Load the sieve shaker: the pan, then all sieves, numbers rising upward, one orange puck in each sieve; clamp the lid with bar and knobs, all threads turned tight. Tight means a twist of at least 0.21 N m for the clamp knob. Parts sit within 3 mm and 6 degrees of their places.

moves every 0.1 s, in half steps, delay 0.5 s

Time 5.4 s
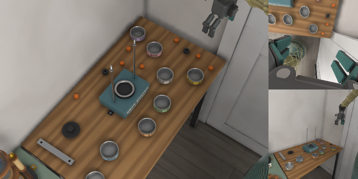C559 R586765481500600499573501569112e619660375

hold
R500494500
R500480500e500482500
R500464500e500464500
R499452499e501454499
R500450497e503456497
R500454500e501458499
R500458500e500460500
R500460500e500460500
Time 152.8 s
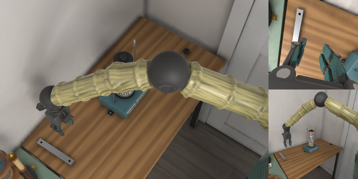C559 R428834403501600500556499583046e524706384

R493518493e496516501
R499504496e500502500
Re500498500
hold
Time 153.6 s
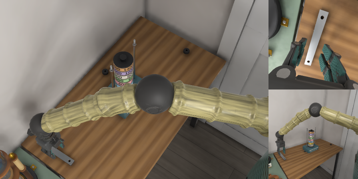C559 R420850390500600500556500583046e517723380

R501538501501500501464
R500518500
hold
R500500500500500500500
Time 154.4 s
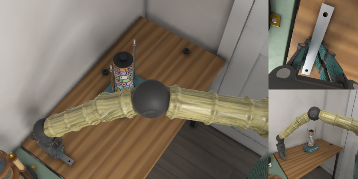C559 R420860390500600500555500583026e515730381

R536426521500498500500
R545414527499492499500
R550412530499488499500
R553412533500482497500
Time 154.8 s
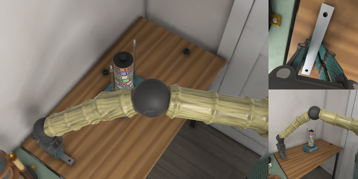C559 R421857391500600500555500583026e516726381

R556414533501474499500
R554412531500468500500
R554412531499464499500
R556414533500460497500
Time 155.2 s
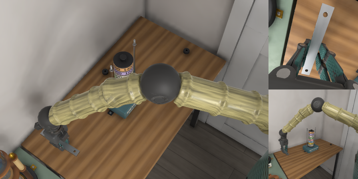C559 R430840396499600500551500586026e524707384

R556414533500460497500
R554414534500460497500
R554414534500460497500e569438553
R554416537499460499500
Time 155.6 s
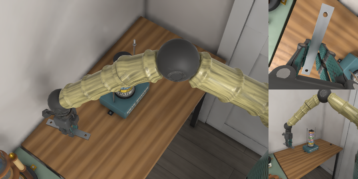C559 R441822403499600500530500595026e535689391

R553416541499460499500
R553418544501460499500
R551418545501460499500
R550420549500460497500
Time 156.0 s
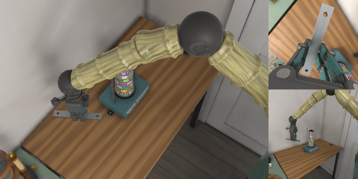C559 R453804410500600500501500600026e549674401

R549422552499460499500
R549424555499460499500
R549424558500460500500
R551430562501460499500
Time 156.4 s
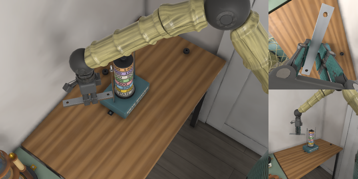C559 R464786419499600500471499596026e566663412

R552440567501462499500
R550458568499466499500
R546476569499472499500
R542502568501480499500
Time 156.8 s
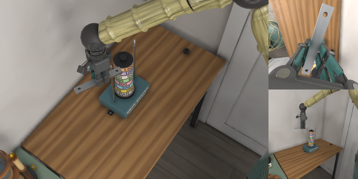C559 R475770431499600500444500583026e582658425

R536522565501486499500e533520549
R532542560501490499500
R527554555500492500500
R516548537
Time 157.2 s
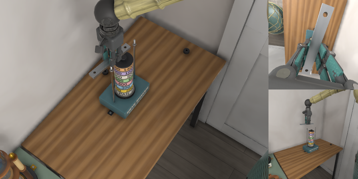C559 R486760446500600499425500566026e597657437

R508534523
R504516507
hold
hold
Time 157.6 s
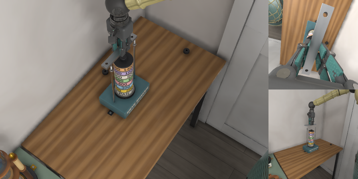C559 R493768459500600500419500559026e602662447

hold
hold
R501500499
R501502499500498500500
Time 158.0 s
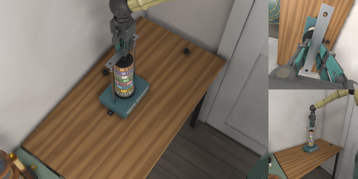C559 R494773462500600500419500559026e602664449

R501504499
R501508499
R500510500
R499508499
R500508497
R501508499
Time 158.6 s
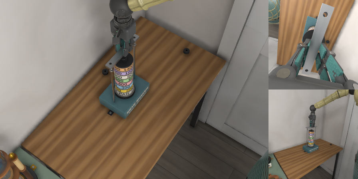C559 R494774462500600500419500558026e602664449

R500510500
R500510500
R499510499
R500508497
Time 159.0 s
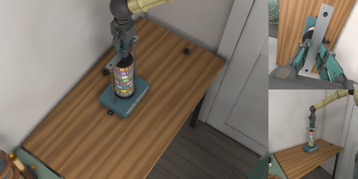C559 R494776462500600500419500558026e601665450

R501508499
R501512499
R499512499
R499510499
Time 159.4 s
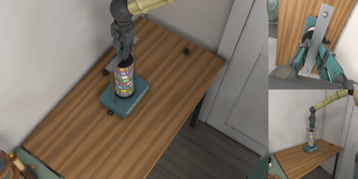C559 R494779462500600500419500558026e600665450

R500508500
R500510500
R499500499
hold
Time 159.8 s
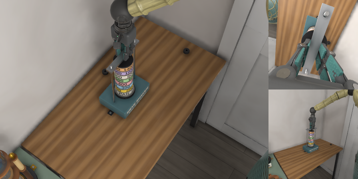C559 R494781462500600500419500558026e599666450

R500500500
hold
hold
hold
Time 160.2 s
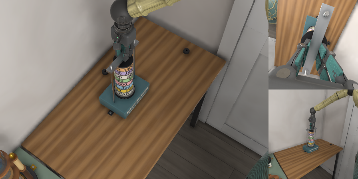C559 R494781462500600500419500558026e599666451

R499500499500500500510
hold
R501500499
R501500499
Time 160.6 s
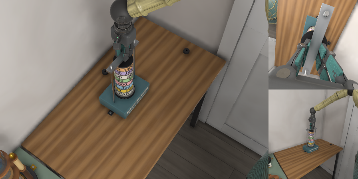C559 R494781462500600500419500558026e599666451

hold
R499492499
R499478501
R490472510
R477476522501500499504
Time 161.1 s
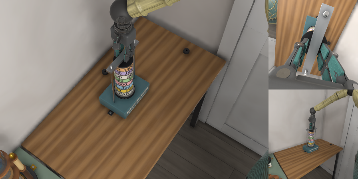C559 R494782462500600500419500558036e599666451

R459488538
R442498555500500500504
R442506558500502500500
R453514550500504500503
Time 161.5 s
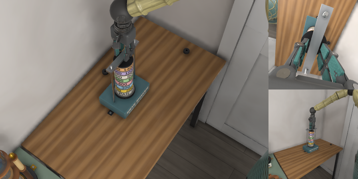C559 R493779463500600500419500558036e599666450

R465528539501514501500
R474548530501526501500
R478568529501544501500
R478582529501562501500
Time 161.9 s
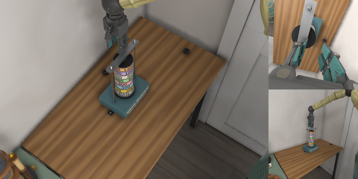C559 R484777472500600500419500558043e590672452

R482586528501572501500
R485586525501576501503e445536489
R488588522501576501500e447538490
R487590521501574501500e444540487
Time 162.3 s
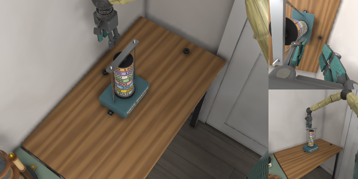C559 R477785481501600500428501570046e581679453

R488590519501576501500e444544484
R491590517501576501500
R492590515501574501500
R494592514501574501500
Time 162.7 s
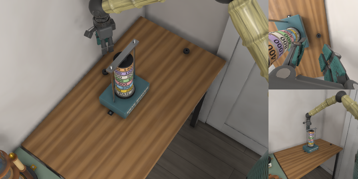C559 R473804487501600499475501597049e568687450

R495594513501564501500
R495592510501548501500
R497576506501528501500
R500554503500512500500
